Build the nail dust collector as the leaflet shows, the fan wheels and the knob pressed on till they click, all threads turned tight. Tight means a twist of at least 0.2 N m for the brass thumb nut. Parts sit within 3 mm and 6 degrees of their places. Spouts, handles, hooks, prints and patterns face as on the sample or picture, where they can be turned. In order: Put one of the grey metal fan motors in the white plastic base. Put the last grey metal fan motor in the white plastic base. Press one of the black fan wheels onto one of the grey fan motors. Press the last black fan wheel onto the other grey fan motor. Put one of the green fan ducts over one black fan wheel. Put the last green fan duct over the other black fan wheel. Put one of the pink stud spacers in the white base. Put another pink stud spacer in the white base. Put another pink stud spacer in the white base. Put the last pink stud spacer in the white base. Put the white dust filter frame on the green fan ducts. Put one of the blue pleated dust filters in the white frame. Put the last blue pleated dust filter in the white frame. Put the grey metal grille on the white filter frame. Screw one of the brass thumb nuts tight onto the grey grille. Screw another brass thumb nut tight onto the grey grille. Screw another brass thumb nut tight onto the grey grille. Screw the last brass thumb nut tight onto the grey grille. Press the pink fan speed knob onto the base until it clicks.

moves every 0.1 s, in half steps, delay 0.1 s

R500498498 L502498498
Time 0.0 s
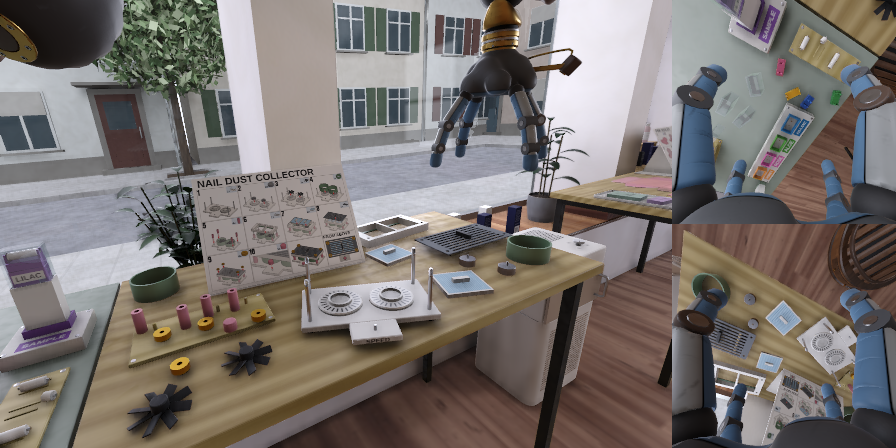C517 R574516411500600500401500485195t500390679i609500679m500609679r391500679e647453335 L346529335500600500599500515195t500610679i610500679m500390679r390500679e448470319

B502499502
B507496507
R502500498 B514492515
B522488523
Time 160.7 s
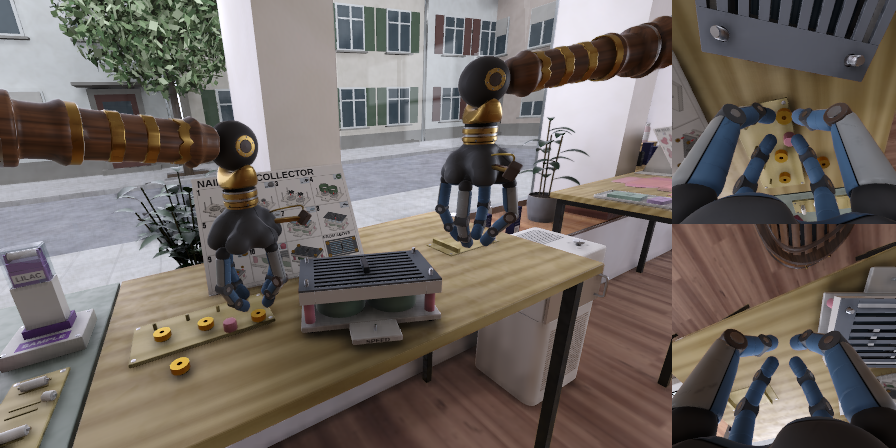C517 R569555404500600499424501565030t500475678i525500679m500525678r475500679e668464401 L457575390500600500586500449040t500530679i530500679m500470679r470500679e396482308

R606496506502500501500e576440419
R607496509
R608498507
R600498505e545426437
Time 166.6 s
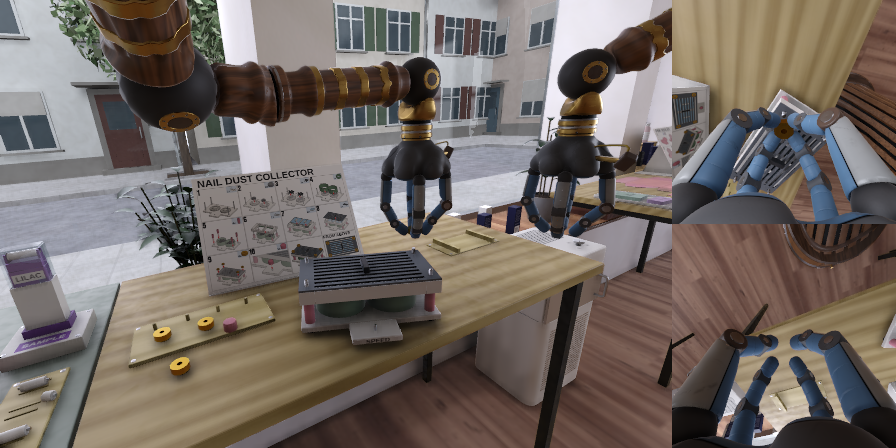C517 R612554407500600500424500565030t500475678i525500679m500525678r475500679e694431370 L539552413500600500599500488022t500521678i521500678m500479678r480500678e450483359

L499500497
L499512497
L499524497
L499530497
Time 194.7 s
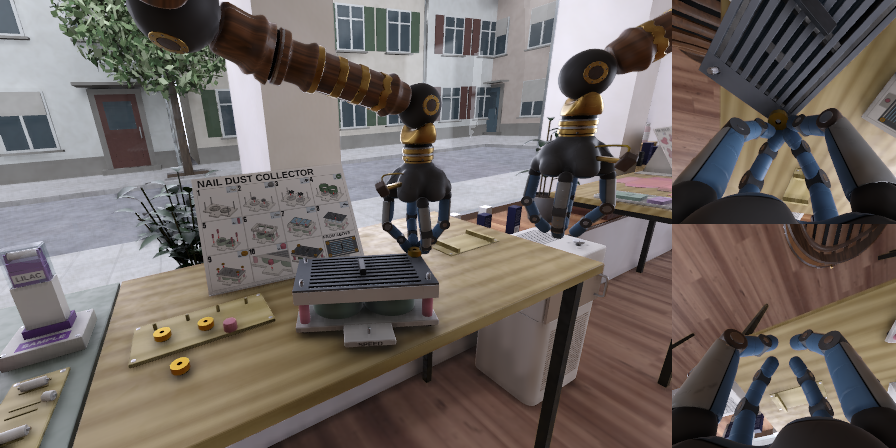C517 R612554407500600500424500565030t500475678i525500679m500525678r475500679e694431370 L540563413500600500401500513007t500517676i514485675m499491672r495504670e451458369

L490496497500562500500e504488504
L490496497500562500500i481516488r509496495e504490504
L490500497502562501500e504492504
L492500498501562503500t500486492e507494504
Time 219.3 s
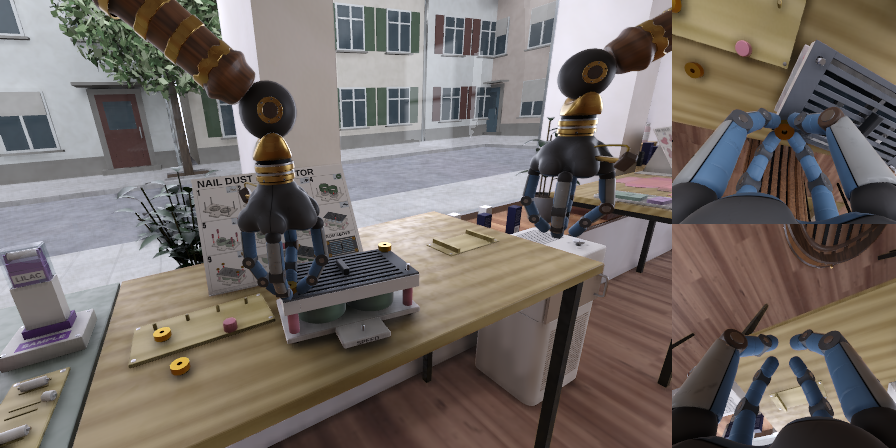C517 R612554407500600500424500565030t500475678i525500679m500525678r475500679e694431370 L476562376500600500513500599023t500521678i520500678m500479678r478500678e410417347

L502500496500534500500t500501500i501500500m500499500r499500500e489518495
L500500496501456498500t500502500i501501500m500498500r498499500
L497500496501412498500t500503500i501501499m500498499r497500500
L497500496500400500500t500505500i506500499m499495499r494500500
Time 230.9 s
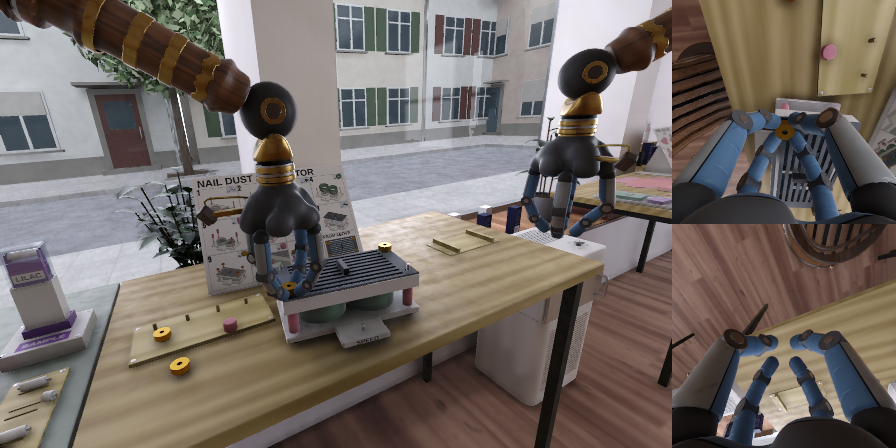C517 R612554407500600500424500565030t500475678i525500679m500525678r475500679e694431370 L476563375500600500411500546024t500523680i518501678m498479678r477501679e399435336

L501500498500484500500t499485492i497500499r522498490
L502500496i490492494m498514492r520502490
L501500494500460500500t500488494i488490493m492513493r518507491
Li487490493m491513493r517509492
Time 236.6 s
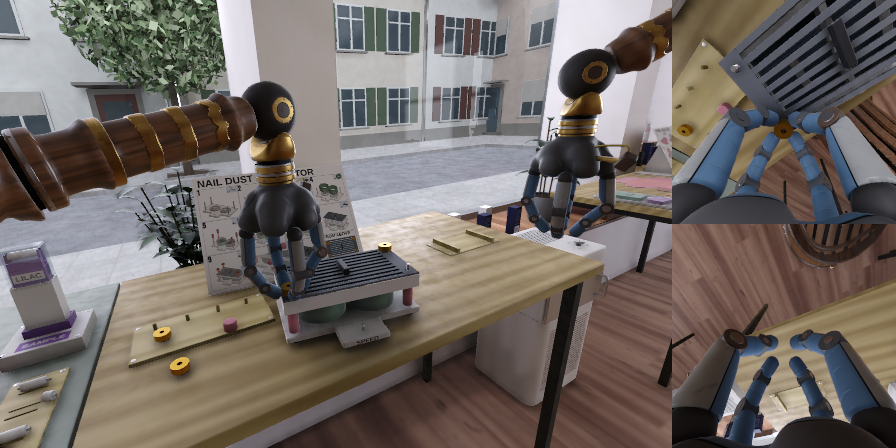C517 R612554407500600500424500565030t500475678i525500679m500525678r475500679e694431370 L477563376501600500588499547026t500523679i524500679m500477678r478500679e406503299

Lr516500491
hold
hold
L499498497499526502500t500487493i482500490m501518490r518500489
L499498497499552502500t500483490i475500486m501524486r525500485e477462524
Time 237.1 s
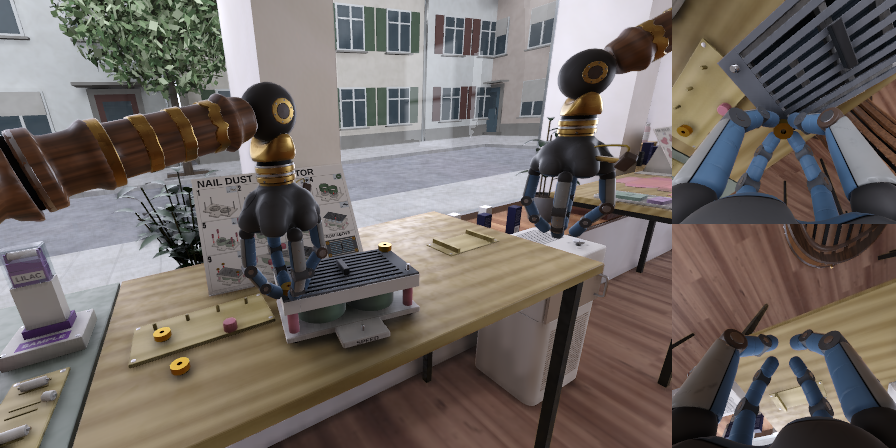C517 R612554407500600500424500565030t500475678i525500679m500525678r475500679e694431370 L477563376501600500589499545024t500521678i523500678m500478678r479500678e406503299

L499498497500562500500t500482489i474500484m501525485r525500484
L497498496500562500500t500483490
L497498496500560500500r525501484e478456522
L499498497500560500500
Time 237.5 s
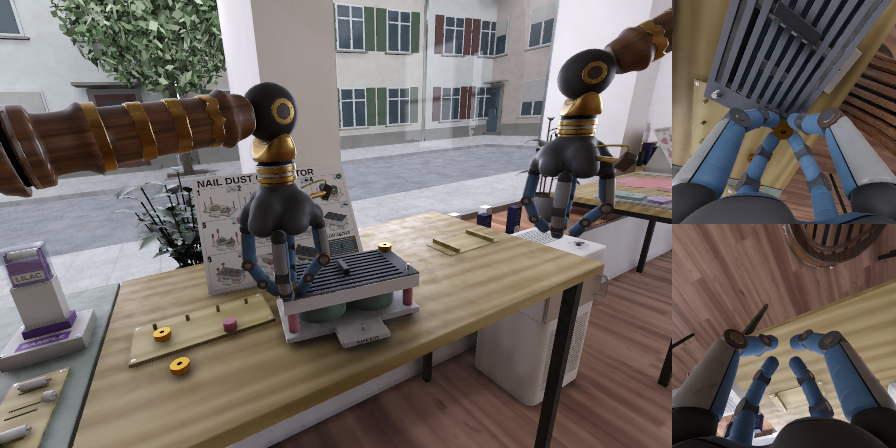C517 R612554407500600500424500565030t500475678i525500679m500525678r475500679e694431370 L477563376500600500600500500023t500520678i522500678m500478678r480499678e402496304

L499498497500562500500
L499498497500562500500e483458525
L499498497500560500500
L499498497500560500500m499525485r525502485
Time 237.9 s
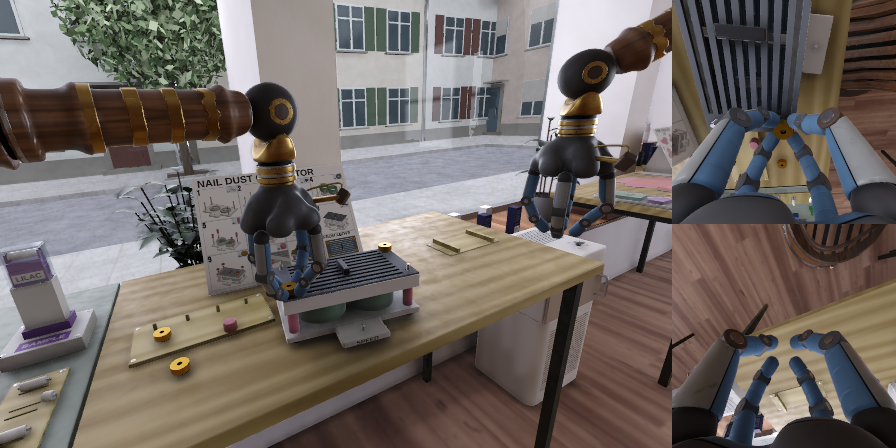C517 R612554407500600500424500565030t500475678i525500679m500525678r475500679e694431370 L477563376500600500589500455022t500520678i522500678m501478678r480499678e398486308

L499498497500562500500e488458523
L499498497500558500500
L501498498500534500500
L501496498500512500500
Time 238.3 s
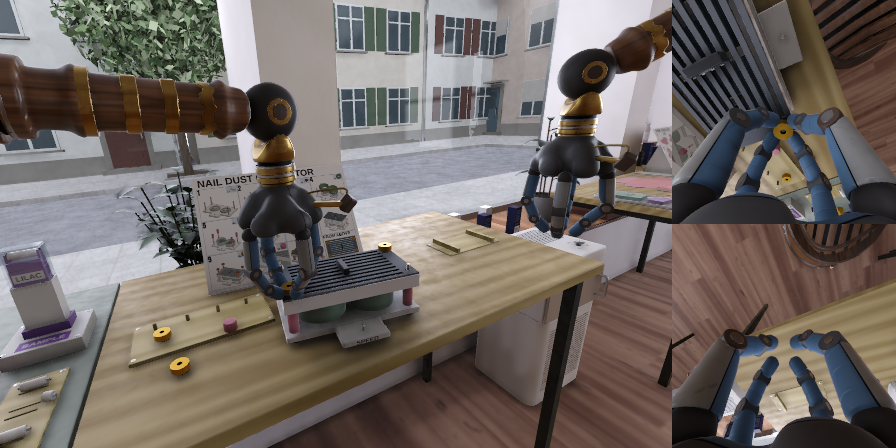C517 R612554407500600500424500565030t500475678i525500679m500525678r475500679e694431370 L476563376500600500563500422023t500520678i522500678m500478678r480499678e395478313

hold
hold
hold
hold
L501498498500542500500
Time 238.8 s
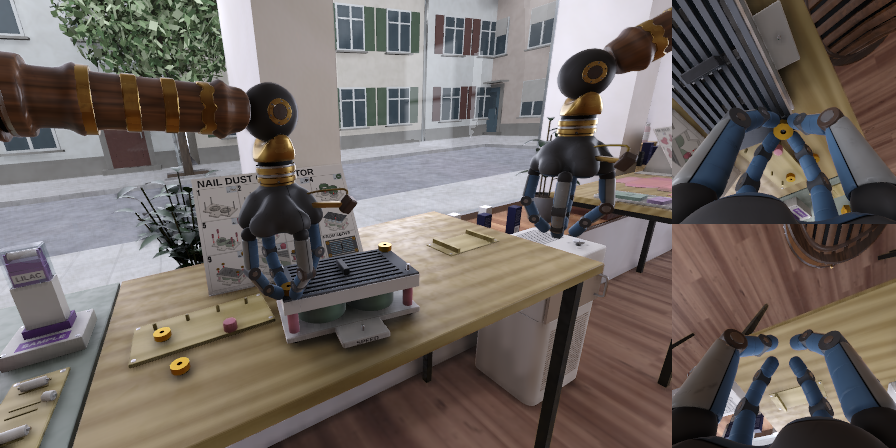C517 R612554407500600500424500565030t500475678i525500679m500525678r475500679e694431370 L476563376500600500561500421023t500520678i522500678m500478678r480499678e395477313

L501498498500586500500e491444531
L499496497500604500500
L501496498498606499500e496436536
L501496498498604499500
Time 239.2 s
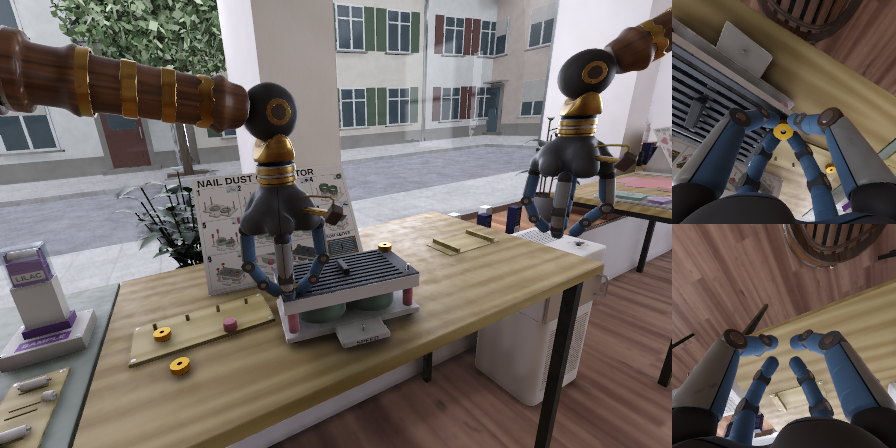C517 R612554407500600500424500565030t500475678i525500679m500525678r475500679e694431370 L476563376499600500504500400023t500521678i522500678m500478678r480500678e394468318

L502496496500602500500e501440534
L502498496501604498500
L501498498498602499500i475500485r524494485e505444531
L501496498500586500500
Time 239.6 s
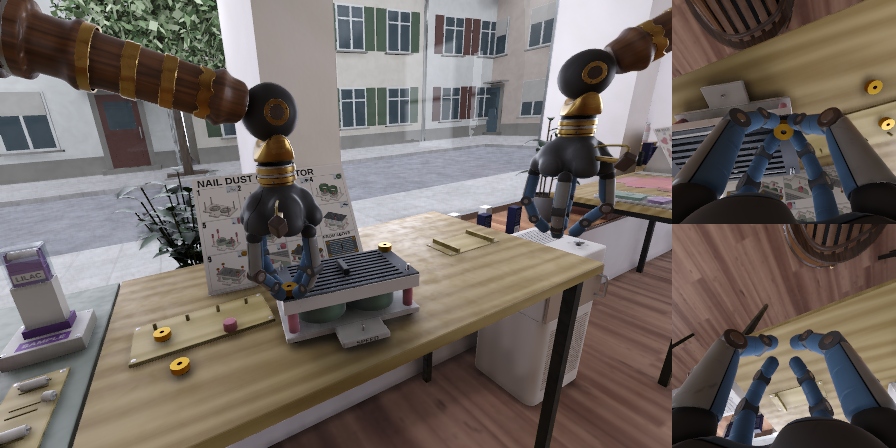C517 R612554407500600500424500565030t500475678i525500679m500525678r475500679e694431370 L476563376500600500432500426023t500521678i521500677m499478678r481505678e394455325

L502496496500570500500m502525485r524492486e507464521
L502496496501562498500m505525485
L502496496498560499500e508466520
L502496496498560499500i475502485m506525485r523491486
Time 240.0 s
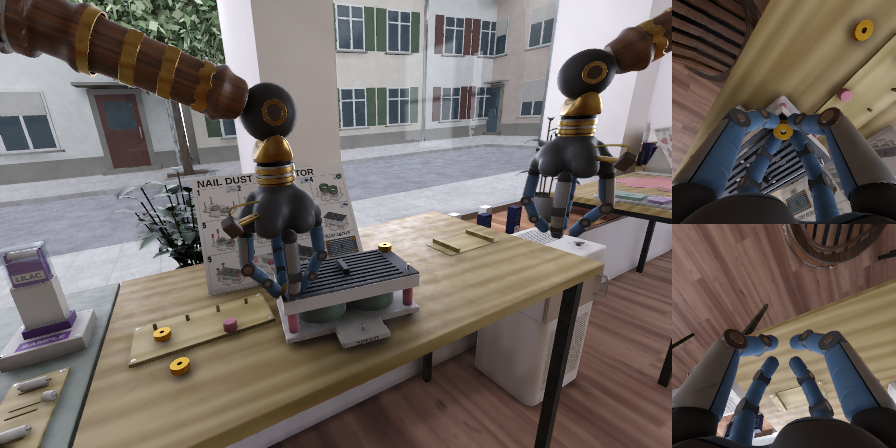C517 R612554407500600500424500565030t500475678i525500679m500525678r475500679e694431370 L476563376500600501404500471022t500520678i522499678m497479677r481504678e395447330

L502496496500562500500
L503496495500562500500e511472519
L503496495500560500500
L501496494500560500500e514468521
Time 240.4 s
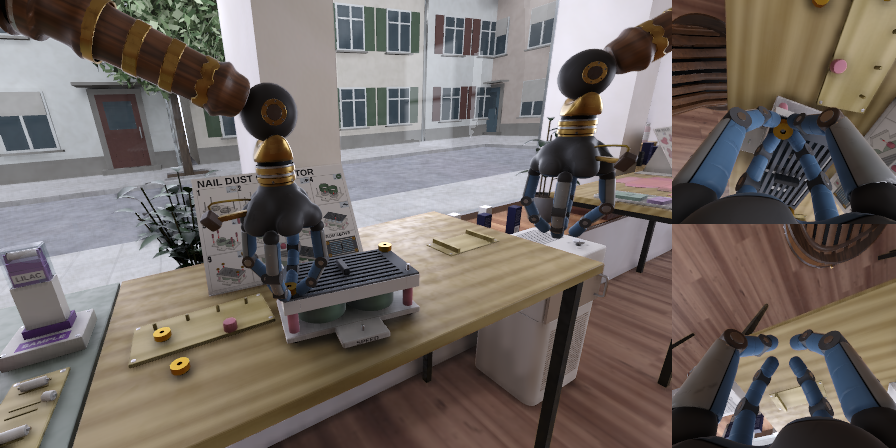C517 R612554407500600500424500565030t500475678i525500679m500525678r475500679e694431370 L476563376500600500402500517022t500520678i522502678m500479678r481501678e397440334

L501496494500562500500
L501496494500562500500
L501496494500560500500
L501496494500560500500e513474515
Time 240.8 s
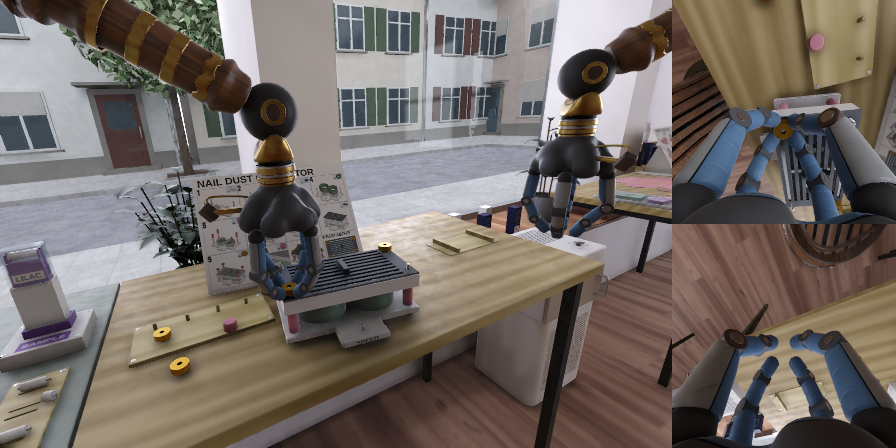C517 R612554407500600500424500565030t500475678i525500679m500525678r475500679e694431370 L476563376500600500416500555022t500520678i522502678m500479678r481501678e399434337

L501496494500562500500t500484491i475498485
L501496494500562500500
L499496493500562500500e518472518
L499496493500562500500
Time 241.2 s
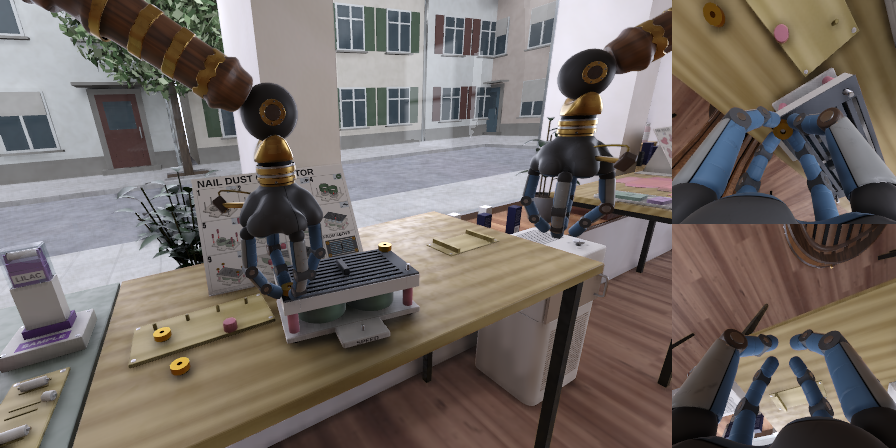C517 R612554407500600500424500565030t500475678i525500679m500525678r475500679e694431370 L477563376500600501455500589022t500520678i522501678m500479678r481501678e402429340

L499496493500558500500e506490505
L499496493500536500500i474500484m504526484r523492486
hold
hold
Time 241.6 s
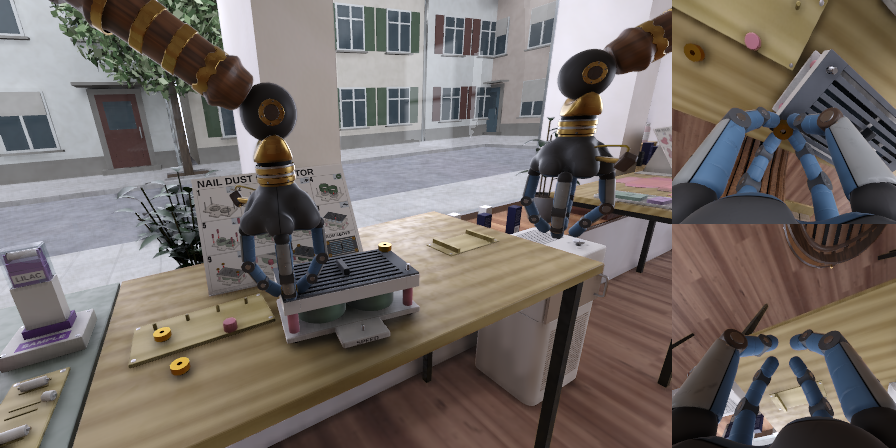C517 R612554407500600500424500565030t500475678i525500679m500525678r475500679e694431370 L477563376500600501486499599022t500520678i522500678m498479678r481502678e404426342

hold
L499496493499542502500m506525484r523490486
L499496493499582502500
L499496493498596499500
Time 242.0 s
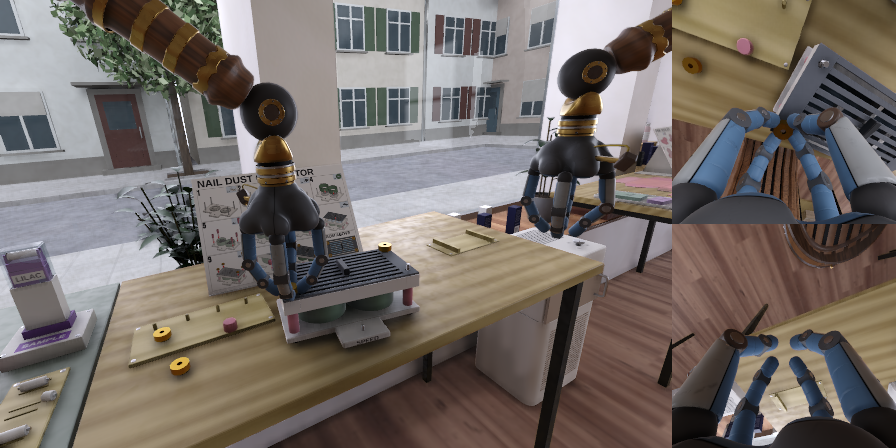C517 R612554407500600500424500565030t500475678i525500679m500525678r475500679e694431370 L477563376500600501498499600022t500520678i522500678m498479678r480502678e405424343

L498496495498600499500e527466522
L498496495500600500500i474504484m509526484r522487486
L496496494502600501500t500486492i474508484m513526484r521483486e531466522
L495496493500580500500t500488493i473509483m516526484r520481487
